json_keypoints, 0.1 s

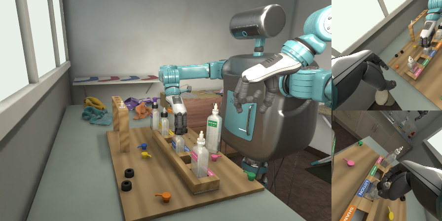R 439 29 139, 0 -1 -100, 13 99 -1, 25, tips 14 23 124, 24 63 125, 6 63 125. L 386 347 312, -6 -20 -98, -95 30 0, 25, tips 15 -19 124, 15 -74 125, 7 -44 74. Base. Camera 749 745 447, -32 -90 -28, -94 33 2
{"right": {"points": [438.4, 29.8, 259.2, 436.1, 6.5, 139.3, 441.9, 51.4, 139.0], "thumb": [14.2, 22.9, 124.4], "index": [23.8, 63.5, 125.5], "middle": [5.7, 63.0, 124.9]}, "left": {"points": [393.3, 370.4, 429.5, 364.4, 353.6, 312.0, 407.7, 339.9, 312.2], "thumb": [14.8, -18.7, 124.1], "index": [14.9, -74.5, 125.2], "middle": [6.6, -43.7, 74.1]}, "base": [0.0, 0.0, 0.000]}

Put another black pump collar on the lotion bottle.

{"right": {"points": [439.6, 29.1, 257.2, 432.0, 16.1, 137.2, 448.0, 42.0, 137.2], "thumb": [16.9, 44.0, 119.3], "index": [22.0, 52.1, 121.9], "middle": [5.5, 55.6, 122.1]}, "left": {"points": [393.5, 370.5, 429.5, 364.8, 353.7, 312.0, 407.8, 340.0, 312.1], "thumb": [14.6, -18.5, 124.1], "index": [14.8, -74.3, 124.9], "middle": [6.6, -43.9, 73.6]}, "base": [0.0, 0.1, 0.000]}
